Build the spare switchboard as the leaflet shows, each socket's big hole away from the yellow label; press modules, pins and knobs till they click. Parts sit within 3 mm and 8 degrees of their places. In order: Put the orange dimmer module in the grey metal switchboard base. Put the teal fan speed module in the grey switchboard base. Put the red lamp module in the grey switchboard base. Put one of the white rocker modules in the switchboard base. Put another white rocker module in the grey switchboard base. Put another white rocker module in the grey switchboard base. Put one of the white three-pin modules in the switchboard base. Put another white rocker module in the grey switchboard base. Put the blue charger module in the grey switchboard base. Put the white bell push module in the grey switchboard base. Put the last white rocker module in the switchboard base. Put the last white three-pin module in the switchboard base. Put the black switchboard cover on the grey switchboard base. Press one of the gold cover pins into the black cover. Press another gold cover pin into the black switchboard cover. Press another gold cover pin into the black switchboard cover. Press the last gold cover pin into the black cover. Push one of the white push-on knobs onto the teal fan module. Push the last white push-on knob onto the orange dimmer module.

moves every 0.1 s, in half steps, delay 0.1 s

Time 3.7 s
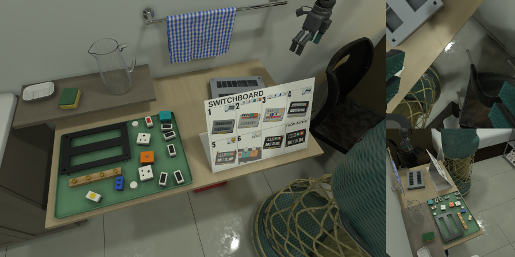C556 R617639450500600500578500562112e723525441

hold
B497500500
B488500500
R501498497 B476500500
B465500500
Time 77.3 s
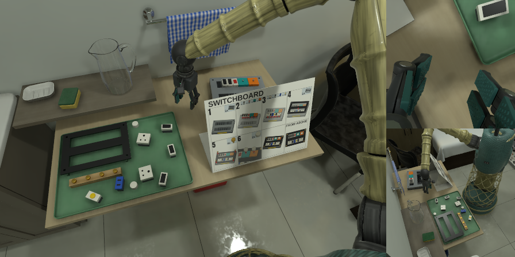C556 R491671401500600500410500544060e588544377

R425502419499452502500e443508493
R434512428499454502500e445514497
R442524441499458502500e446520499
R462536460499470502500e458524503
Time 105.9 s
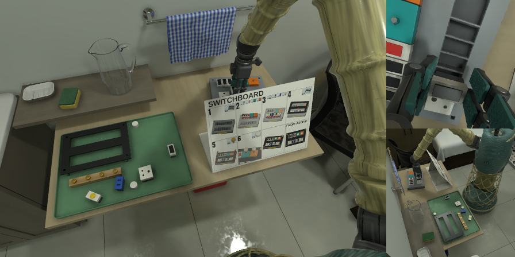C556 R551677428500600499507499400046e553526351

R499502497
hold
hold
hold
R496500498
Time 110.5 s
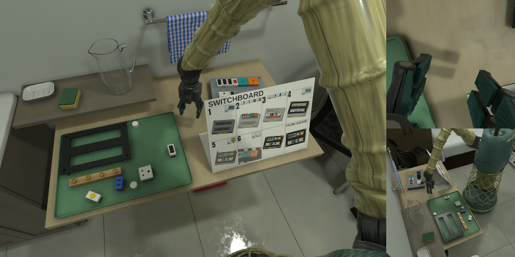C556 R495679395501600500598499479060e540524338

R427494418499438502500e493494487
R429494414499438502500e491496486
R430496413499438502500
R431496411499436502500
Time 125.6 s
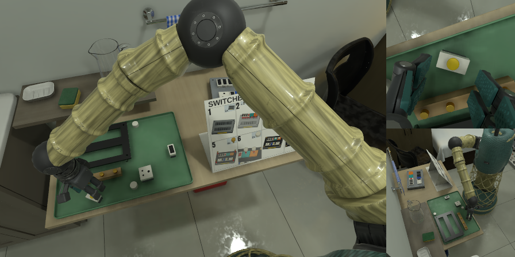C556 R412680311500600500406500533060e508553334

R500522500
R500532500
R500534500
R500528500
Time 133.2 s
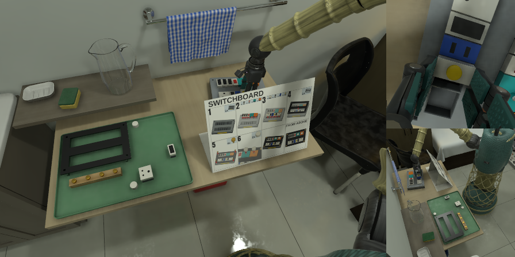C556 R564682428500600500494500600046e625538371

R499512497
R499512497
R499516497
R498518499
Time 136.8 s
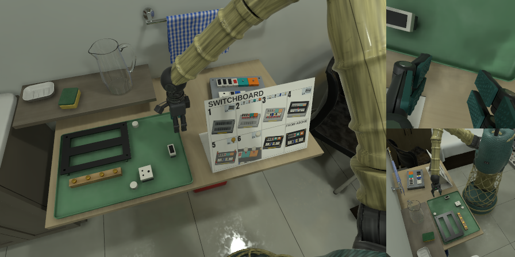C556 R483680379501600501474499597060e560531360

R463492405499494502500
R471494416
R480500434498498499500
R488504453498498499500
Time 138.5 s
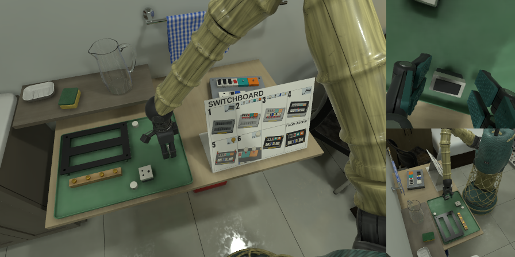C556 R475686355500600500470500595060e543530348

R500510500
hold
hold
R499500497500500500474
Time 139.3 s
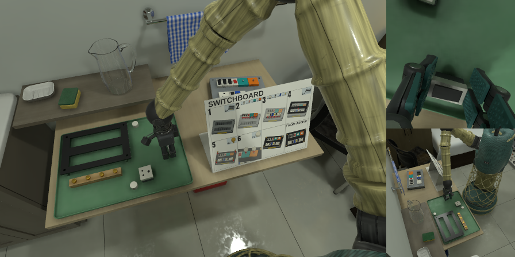C556 R474689355500600500470500595046e541532348

hold
R500496500
R502490501
R500480504500502500500
R502472510500506500500
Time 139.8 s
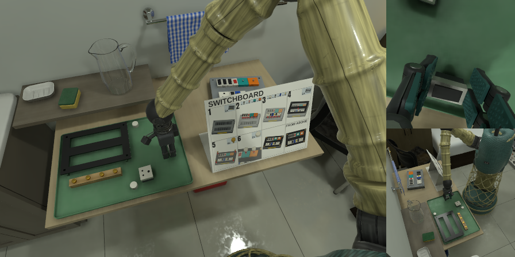C556 R475688355500600500470500595046e542531348

R502468521500514500500
R503466533500522500500
R507470548500532500500
R509476561500544500500e523492507
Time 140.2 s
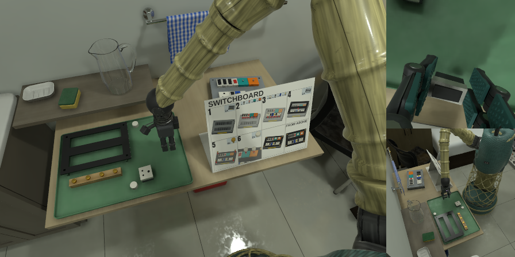C556 R475681361500600500483500599046e546528348

R514486570500552500500e515498510
R519496577501558498500e505502507
R524502580501562498500
R530504578503564499500
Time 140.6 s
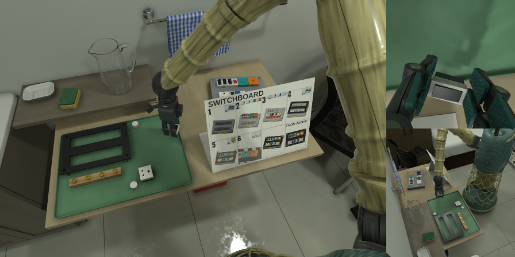C556 R479679377500600499524501597046e550527350

R537502573502562501500
R543498569502562501500
R550496564501562498500
R558496559501562498500
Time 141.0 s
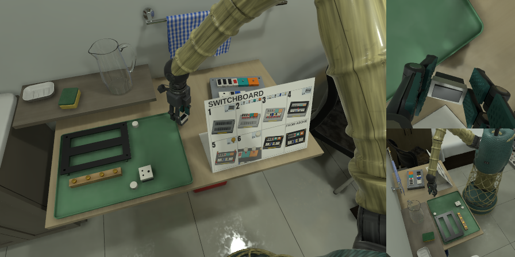C556 R487679393499600500566501575046e551528351

R564494551501562498500
R569490545501562498500
R573488537501562498500
R576488532500562500500e523484494
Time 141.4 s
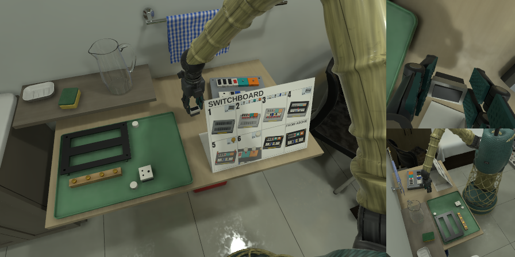C556 R502677404500600500593500536046e554526351

R578488528500562500500e523484494
R580488528501562498500e518484491
R579486525501562498500e513484488
R579488525499562497500e510486489
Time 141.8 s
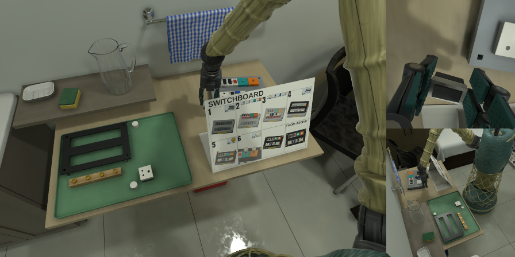C556 R519675411499600500599501490046e559522349

R581488526499562497500
R580488528501562498500
R578490527501564498500
R579490525501564498500
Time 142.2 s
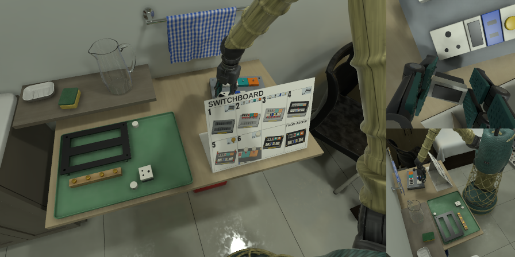C556 R537672417499600500584501445046e562519348

R579490525501562498500
R578490527500560500500
R576492528498560499500
R572494526499558497500
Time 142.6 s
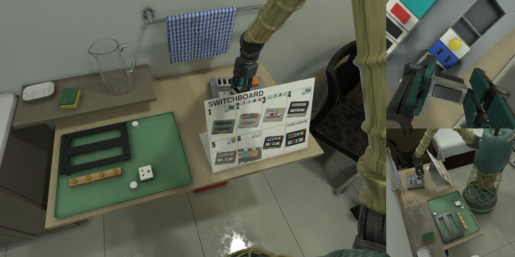C556 R554670423499600500549500413046e564519348

R562502523501550498500
R553510518501542498500
R543518513501532498500
R530522511500522500500
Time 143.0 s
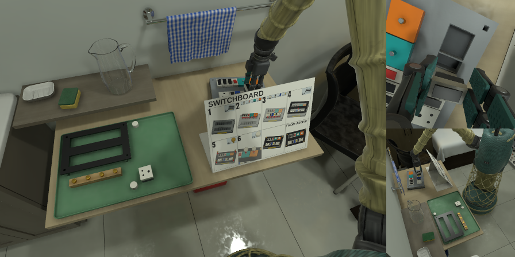C556 R568672428500600500515500401046e563521350

R517524506500512500500e510514521
R510522503500506500500
R503518499
R499512497
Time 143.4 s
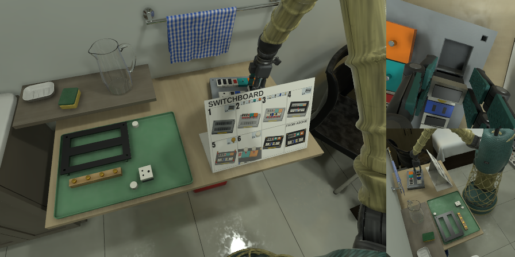C556 R571677429500600500506500400046e565524355

hold
R498500499
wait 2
R501500498
hold
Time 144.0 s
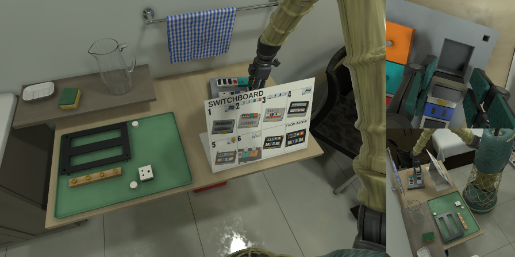C556 R571678429500600500506500400046e565525356

hold
hold
R498498499
R494500499
R494504499
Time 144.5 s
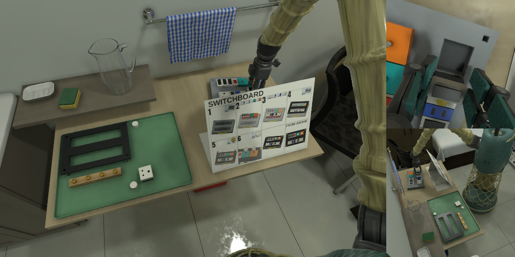C556 R571678429500600500506500400046e565525356

R496508498
R501510498
R501510498
R501508498
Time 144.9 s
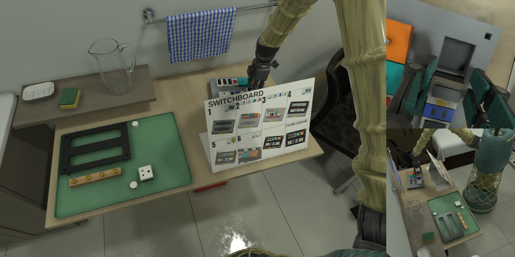C556 R570680429500600500506500400046e564527357

R498508499
R498508499
R501510498
R501512498
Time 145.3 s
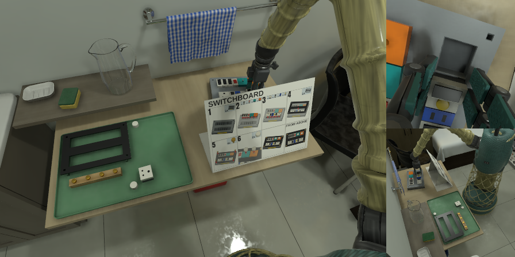C556 R570682429500600500506500400046e564528358

R499514497
R499512497
R499512497
R499516497
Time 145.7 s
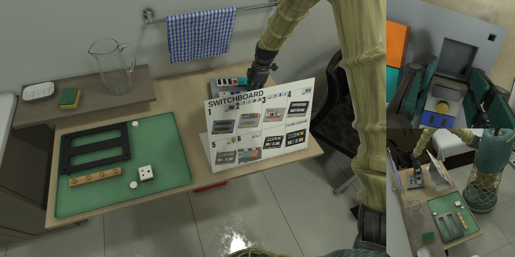C556 R570684429500600500506500400046e564528359

R500518500
R498520499
hold
hold
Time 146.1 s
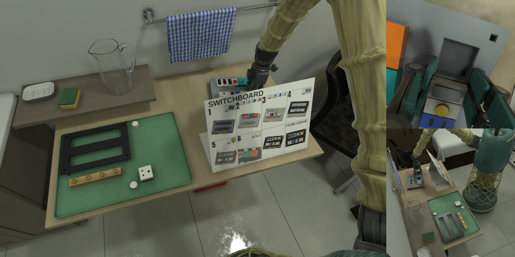C556 R570685429499600500506500400046e565529360

R501506498
R501502498498500499511
R499500497
hold
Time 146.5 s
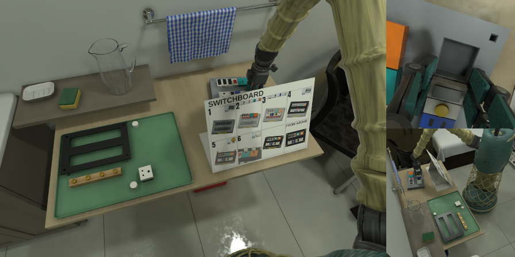C556 R570685429499600500506500400049e565529359

R500498500500500500500
R500496500
R500494500
R497488496
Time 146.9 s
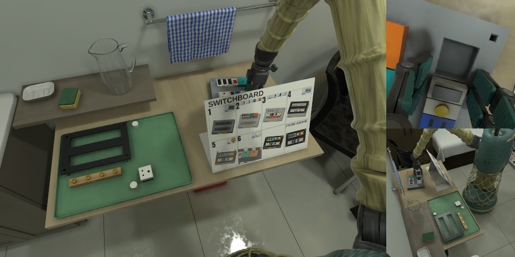C556 R570685429500600500506500400057e564529359

R489472495500496500500
R478458491500490500503
R455458482500482500500
R433468472500476500500
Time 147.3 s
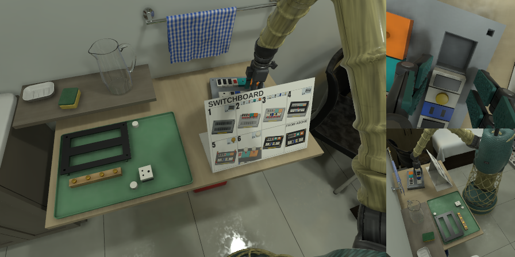C556 R568680428499600500510500400057e563526356

R414484467500470500500
R405500462500466500500
R401506456500464500500
R400506453500462500500
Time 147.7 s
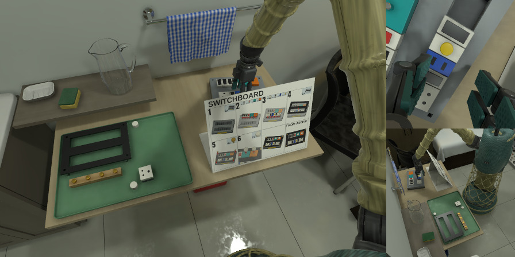C556 R550676421500600500531500405060e556523348

R400504453500462500500
R401502452500464500500e470498476
R402500450499464502500e473496475
R404496446499464502500e470496471
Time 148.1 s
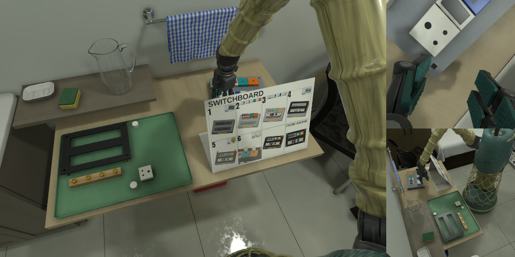C556 R529677411501600500556500417060e547522342

R407494441499464502500e470494467
R411494437499462502500e471494465
R417494430499462502500e474492464
R419496425499464502500e474492464
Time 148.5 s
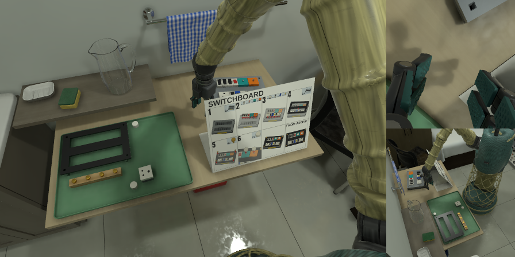C556 R508677398500600500577500436060e539522334

R423496422500464500500e474492462
R425496419500464500500e477492461
R428496416499464502500e478492460
R434496414499464502500e478492460
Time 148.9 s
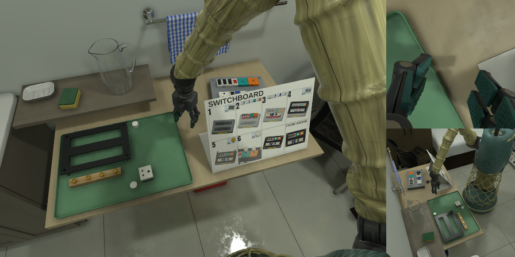C556 R491676381501600500592499460060e533520325

R435496413499464502500e479494462
R435496413499462502500e479496462
R436498411500462500500e480498460
R438498410500464500500e480498460
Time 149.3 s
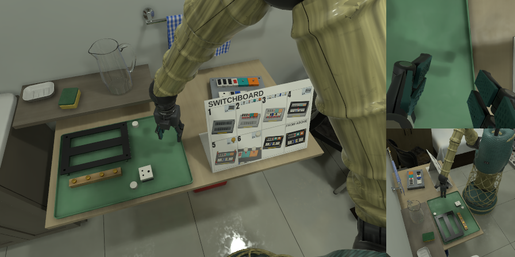C556 R476675362500600500599500487060e528519316

R439496408499464502500e480498460
R442498412499464502500e480500465
R447506419498468499500
R454514432497474501500
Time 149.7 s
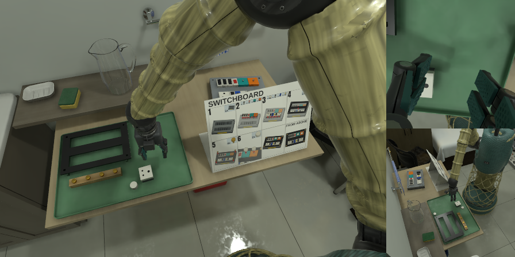C556 R463675342500600501599500515060e522519306

R466520451499480502500
R482522470499488502500
R492518485
R497510496
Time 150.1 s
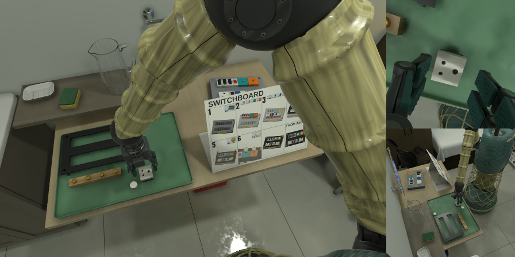C556 R455679330500600500595500530060e517522302

R500504500500500500500
R500500500
hold
hold
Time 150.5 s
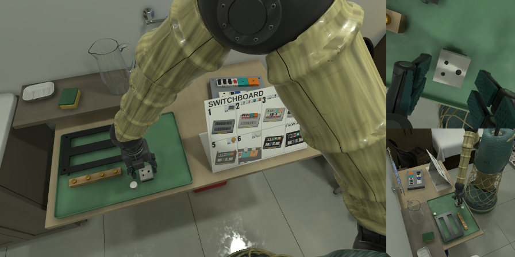C556 R455680330500600500595500531060e516522302

R500504500
R500510500
R500522500
R500530500
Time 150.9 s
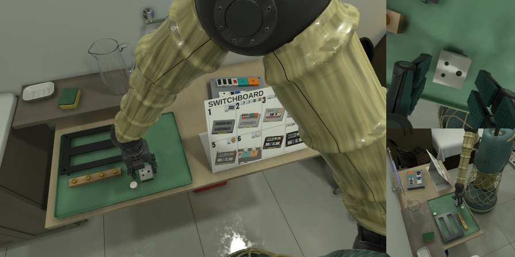C556 R455682330500600500595500531060e516523303

R500532500
R500528500
R501518498
R500508500
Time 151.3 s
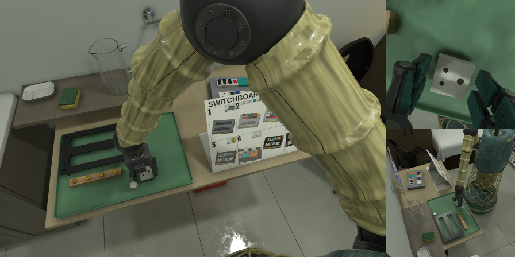C556 R455688330500600500595500531060e512527304

R500502500
hold
R500500500500500500474
hold
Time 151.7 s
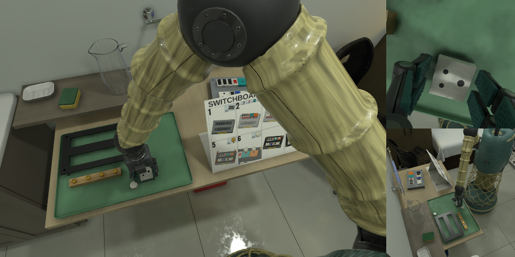C556 R455689330500600500595500531060e512528305

hold
hold
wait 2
R501496498
R502490501
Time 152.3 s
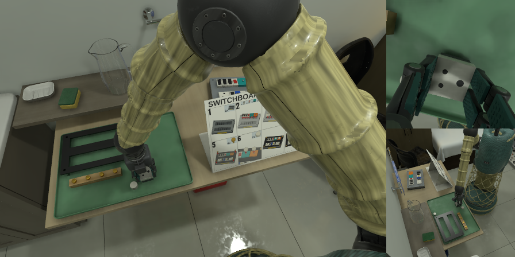C556 R455689330500600500595500531046e512528305

R502480505500498500500
R505470512
R510466525500494500500
R515466541500490500500
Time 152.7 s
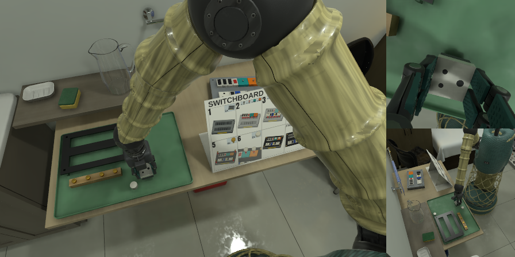C556 R456684332500600500595500532046e514525305

R521472560500486500500
R529480575500482500500
R534494587500478500500
R540504597500476500500
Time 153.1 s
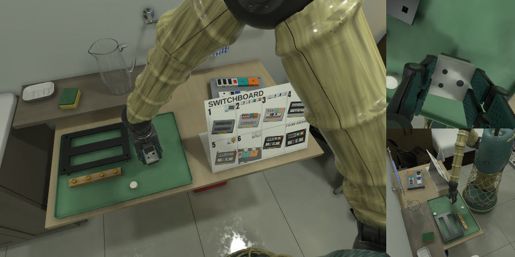C556 R461679346500600500590500543046e522522314

R544512599500476500500
R548512599500476500500
R550508595500474500500e554516579
R555506594503474499500e558514575
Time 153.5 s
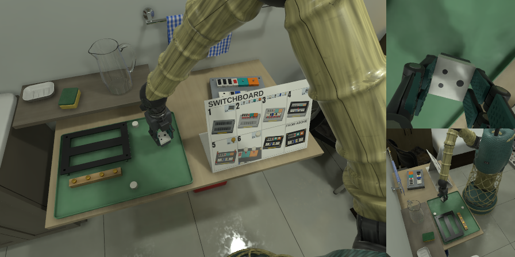C556 R471681368500600499580501559046e531525332

R562504590503476499500e560512567
R567498584500476500500e566508561
R573492578500476500500e573502555
R581488571500476500500
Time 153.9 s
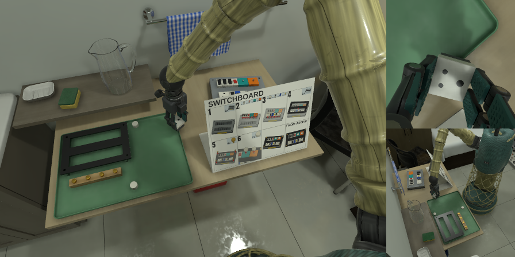C556 R485681388500600500568500574046e545528348

R585484562500476500500
R589480555502474501500
R594478548503474499500
R599476544501476498500
